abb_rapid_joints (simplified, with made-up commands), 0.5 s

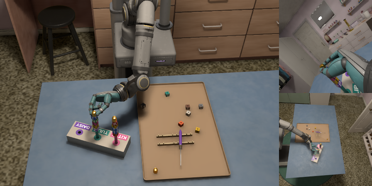R joints -11 42 -16 98 69 -59 56, 632 -173 1013, 95 -32 -4, -32 -95 0, 0, tips 12 32 103, 13 52 106, 6 38 53. Torso joints 515. Base. Camera 1371 -81 1852, -70 5 -71, 8 100 0
MoveAbsJ [-11.4,41.9,-16.3,97.9,68.7,-58.8,56.4], v10, fine, tool0;
g_MoveTo 0.4;
Set_thumb [12.1,31.9,103.0];
Set_index [12.8,51.9,105.9];
Set_middle [5.6,38.0,52.8];
Set_torso [515.2];
Set_base [0.0,0.0,0.0];

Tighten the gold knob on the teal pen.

MoveAbsJ [-11.8,43.8,-15.2,93.8,75.7,-62.2,51.3], v40, fine, tool0;
g_MoveTo 0.0;
Set_thumb [19.0,58.3,89.5];
Set_index [20.3,18.3,86.4];
Set_middle [5.6,38.0,52.7];
